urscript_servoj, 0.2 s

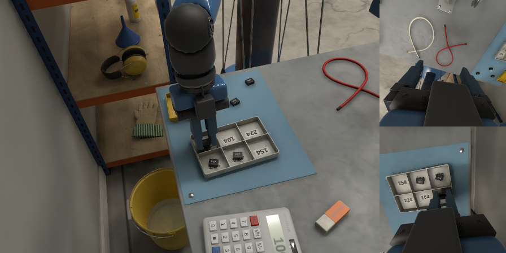R joints 32 29 61 7 -78 -30, 576 -500 24, 24 -2 -97, -6 -100 0, 17. L joints -34 40 74 0 -114 34, 554 -98 197, 0 0 -100, 0 -100 0, 94. Torso joints 766. Camera 953 -629 528, -63 17 -76, 34 94 -8
servoj([0.5665, 0.5014, 1.0725, 0.1185, -1.3625, -0.5178]) # right
rq_move(208) # right
servoj([-0.5851, 0.7039, 1.2856, -0.0001, -1.9896, 0.5853]) # left
rq_move(0) # left
set_torso([0.766])

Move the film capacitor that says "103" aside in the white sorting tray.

servoj([0.5658, 0.4998, 1.0593, 0.1185, -1.3478, -0.5188]) # right
rq_move(181) # right
servoj([-0.5850, 0.7033, 1.2868, 0.0000, -1.9901, 0.5852]) # left
